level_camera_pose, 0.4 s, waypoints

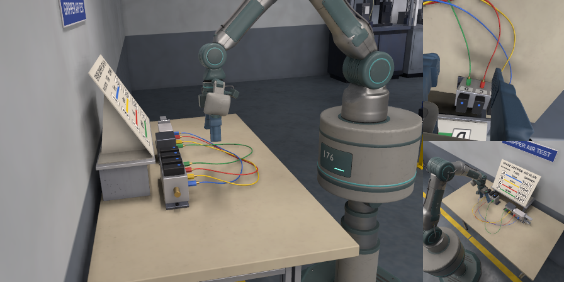R -5 403 1165, 0 100 -9, 19 -9 -98, 90. Base. Camera 554, -1 33 94, 100 4 0
R499601541500600491519491402090 B500500500

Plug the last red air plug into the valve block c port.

R507593543499600499519500402090
